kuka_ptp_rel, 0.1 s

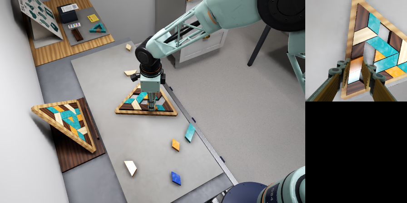R joints 16 38 100 0 43 -31, 782 -220 70, 0 0 -100, 25 -97 0, 32. Torso joints 72. Base. Camera 582 345 926, 19 -55 -81, -95 -31 -1

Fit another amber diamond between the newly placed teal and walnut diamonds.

PTP_REL {A1 0.00, A2 0.06, A3 0.10, A4 0.00, A5 -0.17, A6 0.00}
GRIP(22.4)
